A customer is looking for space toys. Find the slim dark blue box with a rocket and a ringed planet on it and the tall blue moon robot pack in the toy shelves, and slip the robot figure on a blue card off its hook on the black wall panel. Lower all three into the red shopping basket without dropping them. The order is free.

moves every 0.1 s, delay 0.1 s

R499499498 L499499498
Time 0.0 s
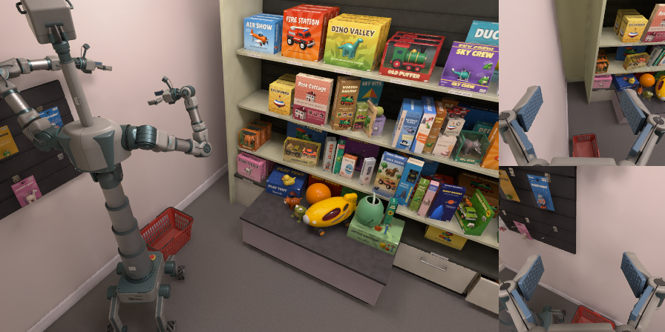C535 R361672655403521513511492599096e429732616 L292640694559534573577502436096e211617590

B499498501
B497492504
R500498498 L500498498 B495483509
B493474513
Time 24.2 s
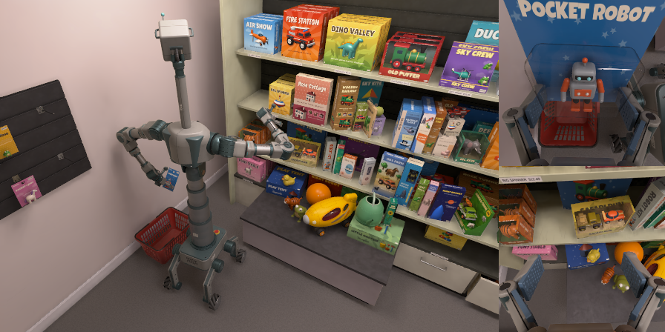C535 R541755735542564564584500445096e548744631 L339876709528585545585500447087e290757697

R500520498e500522502 L500519499e499521499
R500520499e501522502 L500519499e499521499
R501520499e501522502 L500520499e499521499
R501521499e501523502 L500520499e500522499
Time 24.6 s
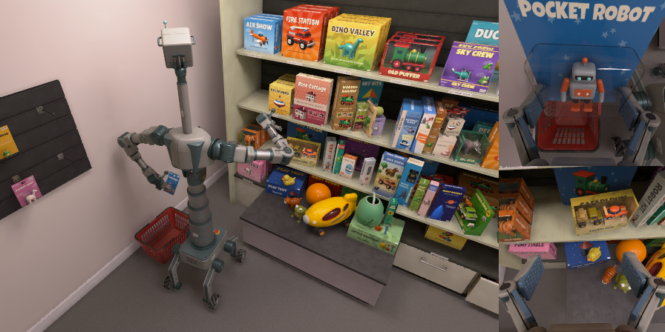C535 R541764735542564564584500445096e549753631 L339885709528585545584500447087e290766696

R501519499e501522502 L500519499e500521500
R500519498e501521502 L501518500e500520500
R500520498e501521502 L501519499e500521499
R500519499e501521502 L500519499e499521498
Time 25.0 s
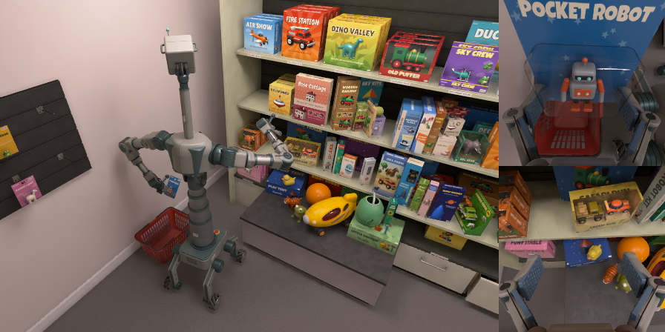C535 R541774735542564564584500445096e549763631 L339894709528585545585500447087e290775696

R500515499e501520503 L500516499e499519499
R500511498e502518504 L500512500e498515500
R501507498e501513503 L501508501e498511500
Re500507502 Le499506499
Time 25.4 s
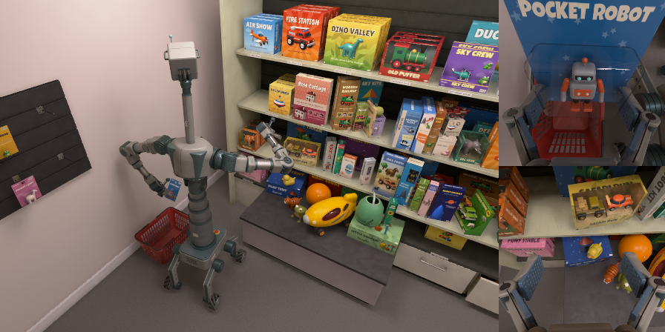C535 R541781735542565564584500445096e550772632 L340901710528585544585500447087e289783695

hold
R499500498
hold
hold
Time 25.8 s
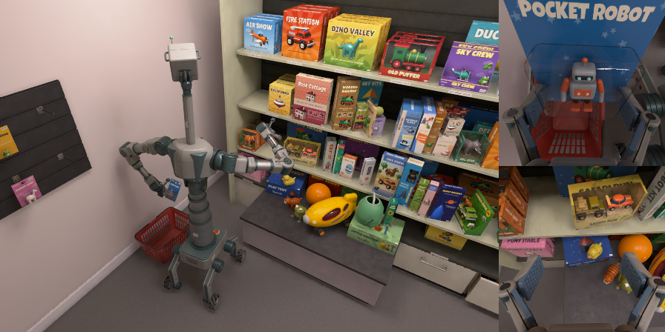C535 R541780735542564564584500445096e550773632 L340901710528585545585500447087e288784695

hold
R501500499 L500500499
R501504499e500505501 L500503499e500505499
R500509499e501510502 L500508499e499510498
R500514499e501515502 L499512498e499514499
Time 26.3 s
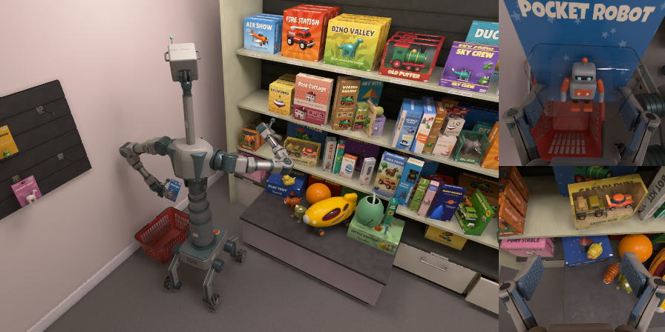C535 R541781735542564564584500445096e550774632 L340902710528585545585500447087e288785695

R500517499e501519502 L499515499e500517500
R500520499500500500500e501521502 L500519499e501520500
R501524499e501522502 L500523498e501524499
R501525499e502523502 L500524498e501524499
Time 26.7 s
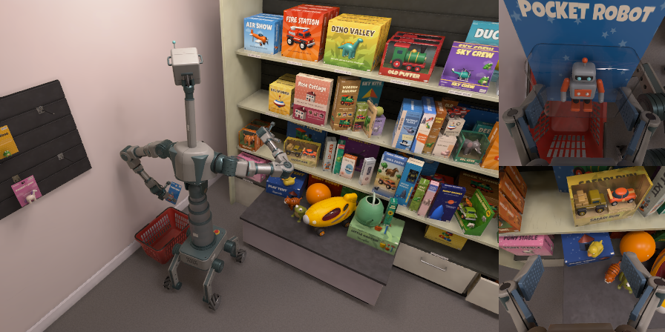C535 R541790735542564564584500445096e551782633 L339910709528585544585500447087e288793694

R500523499e502524503 L500522499e501523500
R500520499500500501500e502523503 L500519499500500500500e501520502
R500519499e502522503 L500519498e501520502
R501517499500500500500e502521503 L500517499e500519502
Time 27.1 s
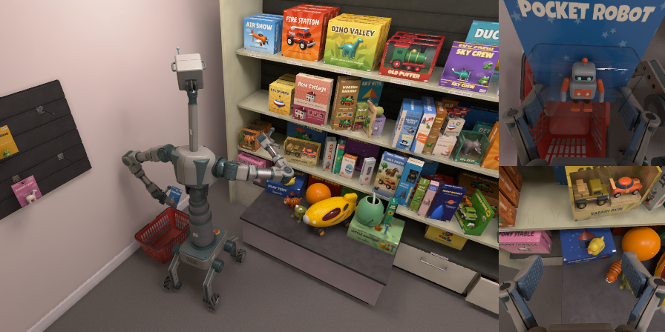C535 R541801735542565564584500445096e552792633 L339921709528585544584500447087e289803694

R501519499e502522504 L500518498e501520502
R500520499e502522504 L500518499e501519502
R500518499500500500500e503521504 L500518500500500500500e501519502
R500519499e503522504 L499519499e501520503
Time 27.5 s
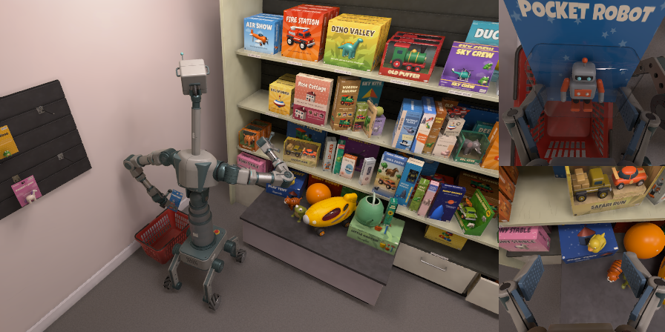C535 R541810735542565563584500445096e553801634 L339929709528585544585500447087e289812695

R500522499e503524504 L500521498e501521503
R501520499e503524504 L500519500500500500500e501520503
R501519499e503524504 L500519499e501520503
R500520499e503523504 L500519499e502521503
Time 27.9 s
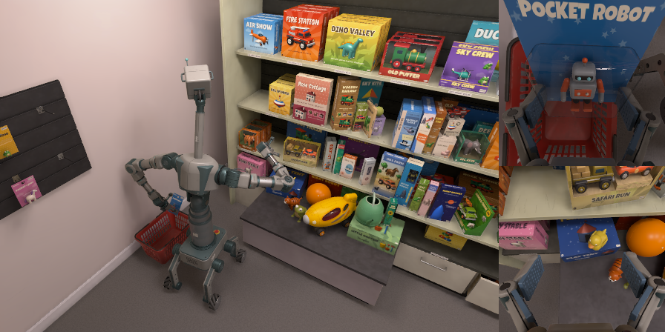C535 R541819735542565563584500445096e554811635 L339939708528586544584500447087e290821696

R500519499e503523505 L500519499e502520503
R500519499e503523505 L500519499e501520503
R500520499e503524504 L500520499e502522502
R500519499e503524505 L500519499e502520503
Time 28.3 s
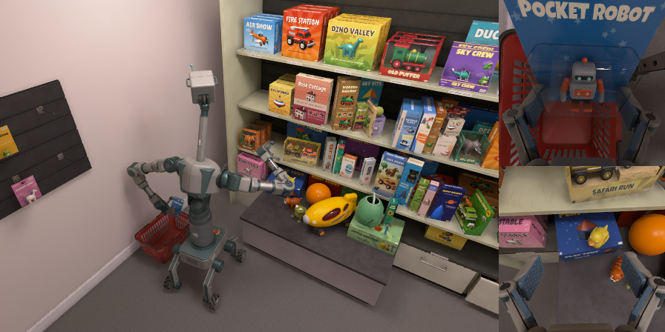C535 R541828735542565563584500445096e556821636 L339948708528586544584500447087e290830698

R500518499e503522505 L500518500e502520503
R500518499e503522505 L500518500e501519503
R500518499e503523505 L500518500e501519503
R500518498e503523505 L500518500e502520503
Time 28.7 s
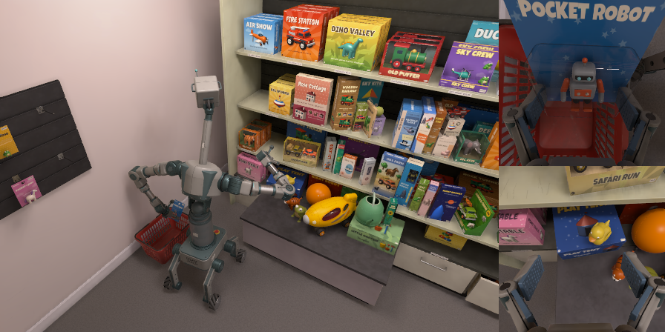C535 R541837735542565563584500445096e557831638 L339957708528586543585500447087e291839699

R501517498e503522504 L500519500e502520503
R500517499e503522504 L500518501e502520503
R500514499e503520505 L501516501501500500500e501518502
R500511499e504519506 L501513501e501516503
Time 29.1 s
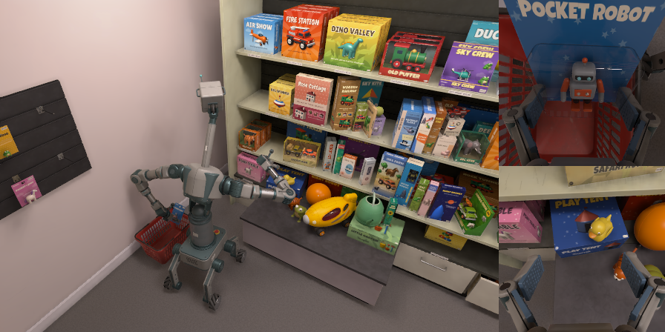C535 R541846735542565563584500445096e559841639 L339966709528586544585500447087e292847700

R500507499501500500500e503516506 L501508501e500512504
R500502499e502510504 L501504503501500500500
R500497498
L500499500
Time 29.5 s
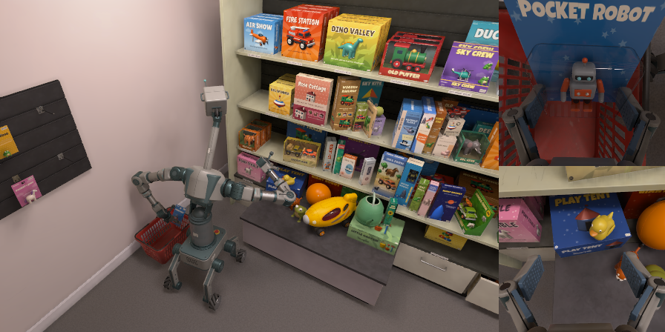C535 R541850735542565564584500445096e561847641 L340970710528585544585500447087e292853701

hold
hold
hold
L499505499
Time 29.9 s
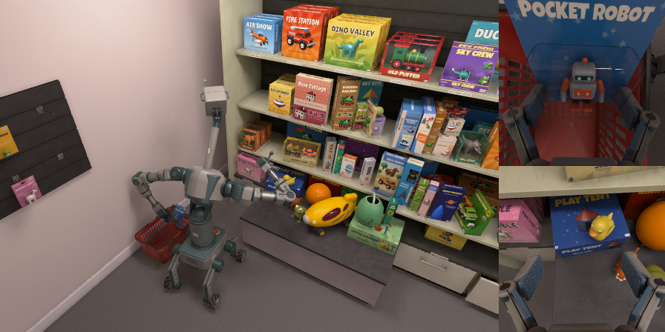C535 R541849735542565564584500445096e561846641 L340970710528585545585500447087e292853701

L498513499
L497525500499500501500
L496536500497500501500
L496544501497500501500
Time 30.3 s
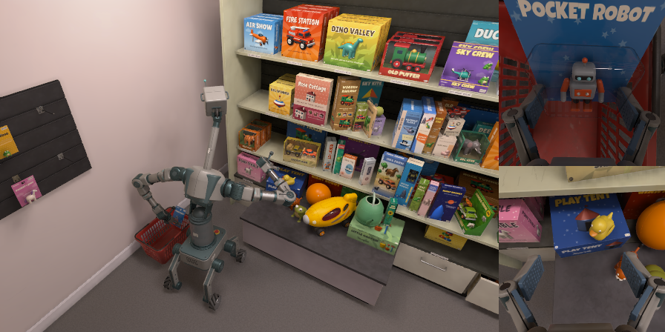C535 R541849735542565564584500445096e561847641 L339977710527585544585501447087e293858698

L496548501497499502500
L497547501497499502500
L498543501498500502500
L499540502498500502500
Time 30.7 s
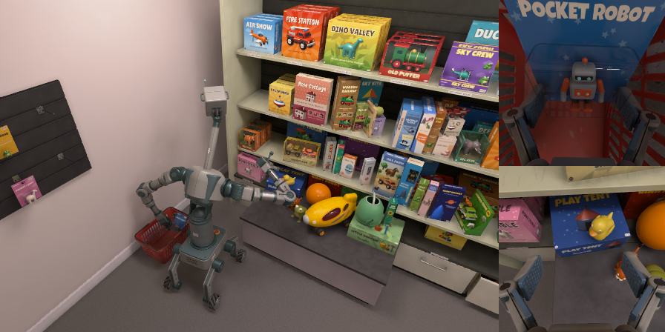C535 R541849735542565564584500445096e561847641 L338998711526588541585499447087e300873691

L500537503
L501533503
L501528503499500501500
L500520502
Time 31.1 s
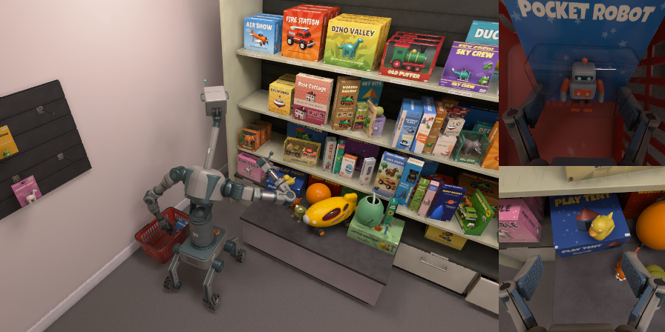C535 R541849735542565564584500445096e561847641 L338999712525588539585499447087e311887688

L499511501
L499504500
L499501500500500501500
hold
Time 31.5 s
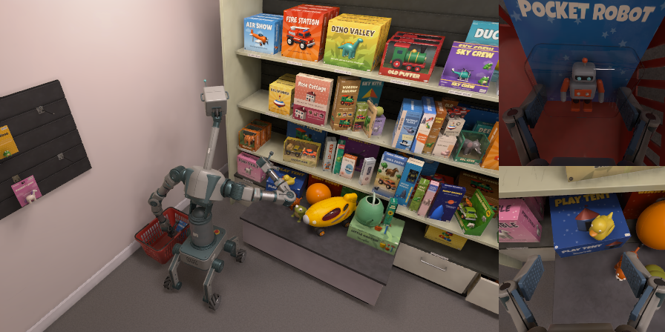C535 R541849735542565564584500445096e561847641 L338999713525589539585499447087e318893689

hold
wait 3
L500498501
hold
hold
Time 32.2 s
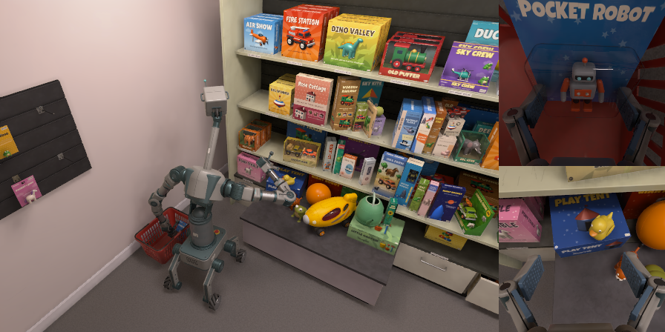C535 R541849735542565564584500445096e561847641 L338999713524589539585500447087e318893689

L500499500
hold
L500500500
L500502500
L500503500
L500504500
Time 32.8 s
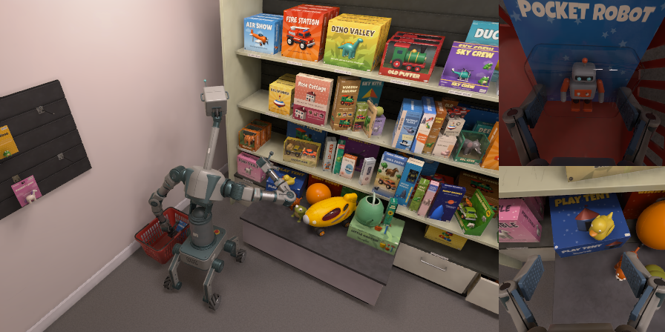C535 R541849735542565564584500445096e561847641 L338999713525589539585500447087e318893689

L500504500
L500503500
L500504500
L500504500
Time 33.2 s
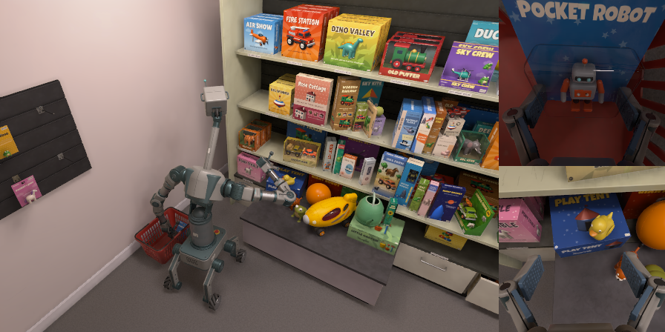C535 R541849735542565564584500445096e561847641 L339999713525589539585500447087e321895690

L500504500499499501500
L500504500
L500504500
L500503500
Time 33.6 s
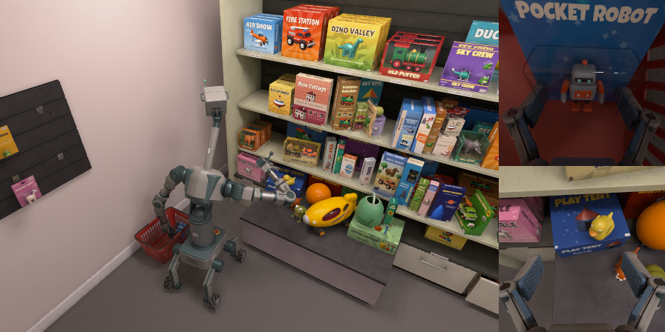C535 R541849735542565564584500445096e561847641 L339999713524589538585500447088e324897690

L499502500
hold
hold
hold
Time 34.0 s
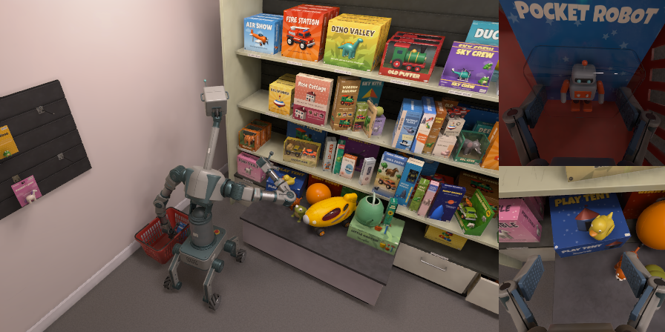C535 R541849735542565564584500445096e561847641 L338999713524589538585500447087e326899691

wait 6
L500499500501500500509
hold
hold
hold
L500498499
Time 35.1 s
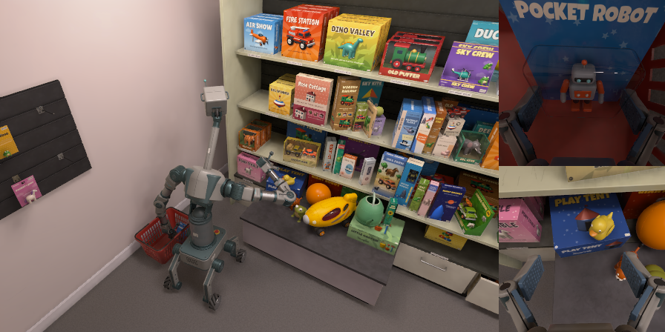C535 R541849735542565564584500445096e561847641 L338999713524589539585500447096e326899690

L500497499
L499495499
L498490496
L496485494
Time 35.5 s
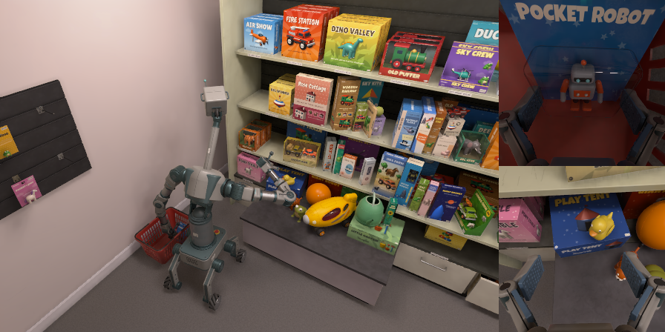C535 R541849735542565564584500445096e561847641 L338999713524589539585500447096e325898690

L495476494500500499500
L496467495501500499500
L498459499502501498500
L499453502503501498500
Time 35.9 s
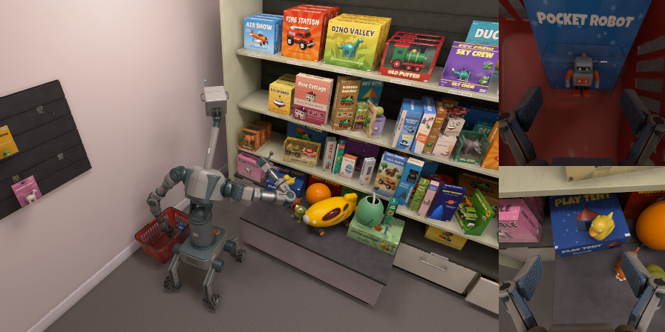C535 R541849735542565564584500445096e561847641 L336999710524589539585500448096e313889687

L499448504503500498500
L500447504503500497500
L501447505504500497500e477459520
L501445506504500497500
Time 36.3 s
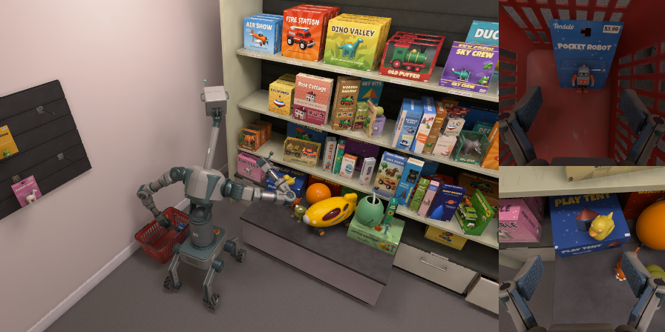C535 R541849735542565564584500445096e561847641 L336996712526587542585500447096e299872689

L500446506503500497500
L501447506504500498500
L505450510504501498500
L510454515503501497500
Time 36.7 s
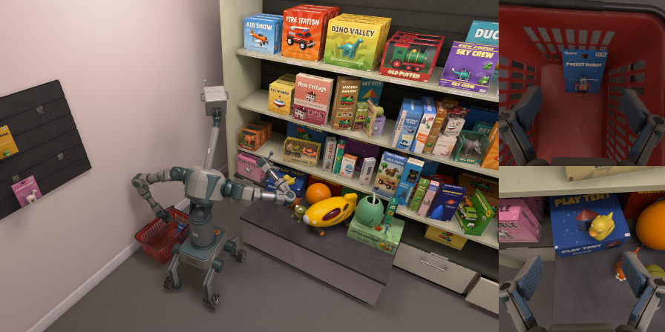C535 R541849735542565564584500445096e561847641 L336973714528584546585500447096e292853700

L517460521503501497500
L524465526503501498500
L528468530503501498500
L530469532503501498500
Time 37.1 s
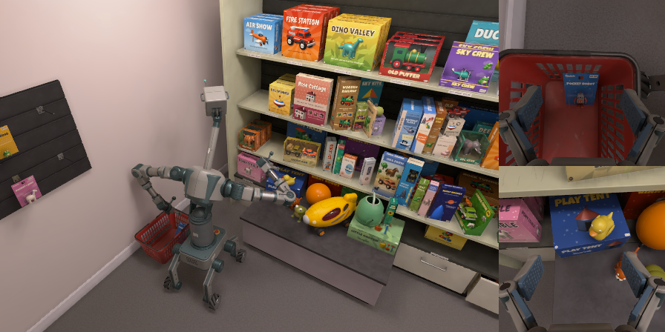C535 R541849735542565564584500445096e561847641 L343955723531582548584500446096e292840711

L530469533503501498500
L530469532503502498500
L531469532
L531469532502501498500
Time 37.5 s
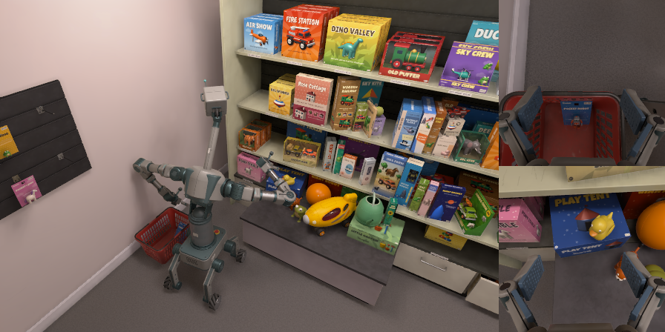C535 R541849735542565564584500445096e561847641 L357942737534579551583500444096e294833719

L530470531503502498500
L530469532503502498500
L530469532503501498500
L530469532503501498500
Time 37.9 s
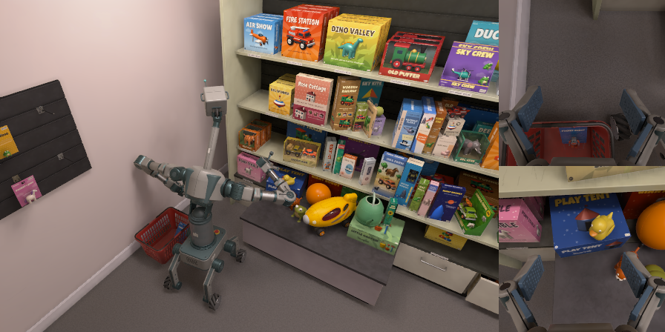C535 R541849735542565564584500445096e561847641 L370929752537577552582500442096e295829722

L530469532503501499500
L530469532503502499500
L529469532502502498500
L529469532502501498500
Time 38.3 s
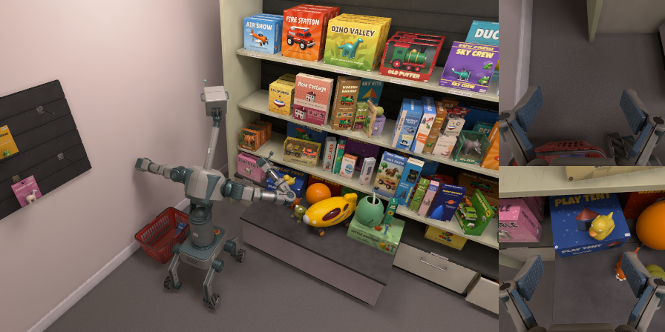C535 R541849735542565564584500445096e561847641 L384917766539574554580501440096e295835721

L530470530503501498500
L530470529503501498500
L530468526503501499500
L531466520503501498500
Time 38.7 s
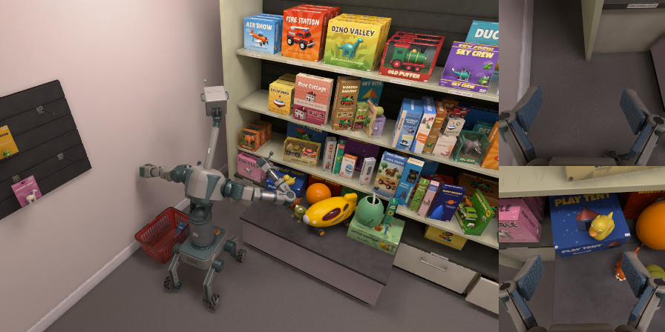C535 R541849735542565564584500445096e561847641 L397904780543572555579500439096e300852722

L532464511503501498500
L532461502503501498500
L533459495503500497500
L532459492504500497500
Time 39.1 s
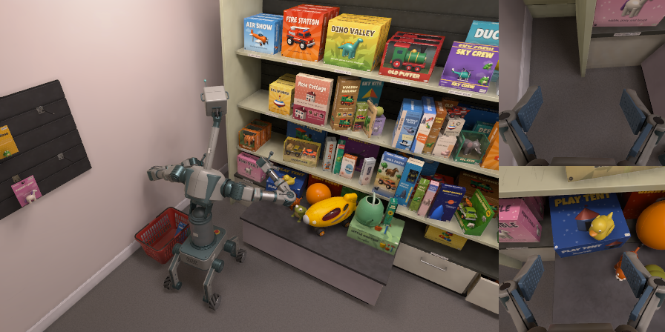C535 R541849735542565564584500445096e561847641 L411888786545569557578500437096e311863731

L533458491504500497500
L533458491503500497500
L534458490503500497500
L533458490503501497500
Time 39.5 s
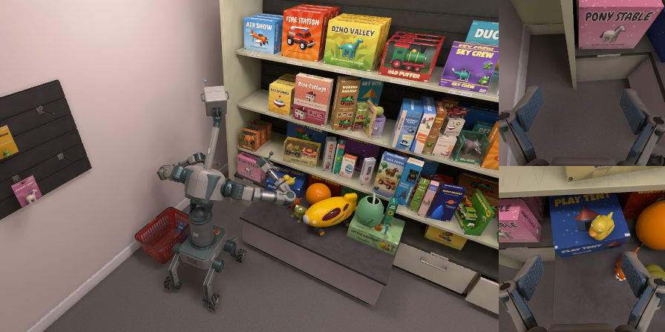C535 R541849735542565564584500445096e561847641 L426871782548564560578500437096e328869742

L533458490503501497500
L533458491503500497500
L533458491504500497500e552490521
L533458491504501497500e551487517
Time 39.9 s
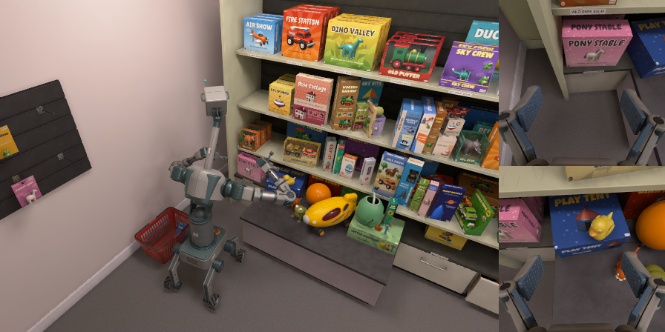C535 R541849735542565564584500445096e561847641 L441853779551559563577500437096e350867754

L533458490503501497500
L532458490503500497500
L532458490503500496500
L533458490503501496500
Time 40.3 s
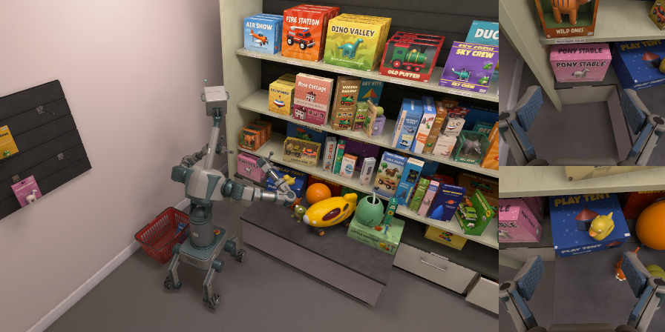C535 R541849735542565564584500445096e561846641 L456835775553554565577501436096e372858762

L533458490504501497500
L531459490504501497500e530463504
L532457490503501497500e528461502
L531458491503500497500
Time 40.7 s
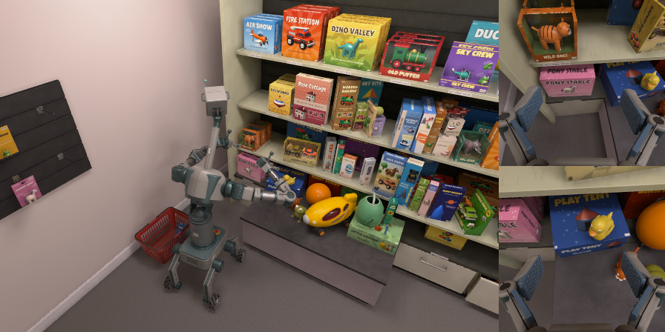C535 R541849735542565564584500445096e561847641 L471817771556548567577501436096e389843764

L528463492503500497500
L523468493503501497500
L516476495502501497500
L510484497
